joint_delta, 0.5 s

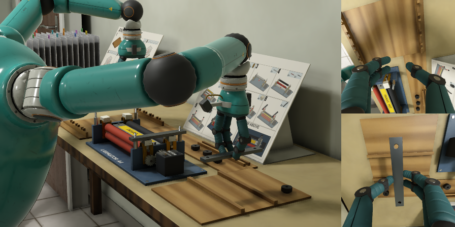R joints 98 98 -60 110 103 -92 -52, 464 -371 909, 0 0 -100, 0 100 0, 16, tips 0 -17 144, 12 17 146, -12 17 146. L joints 148 78 -113 99 -64 82 27, 522 262 953, -1 0 -100, 96 -27 -1, 32, tips 0 25 145, 12 -24 147, -12 -24 147. Torso joints 362. Base. Camera -274 -1378 1308, 48 84 -24, 87 -50 0

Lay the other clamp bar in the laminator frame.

R591363500574512454722485t500517493i500486494m500487495 L499500500500500499500499t500500500i500501500m500501500 B500500500
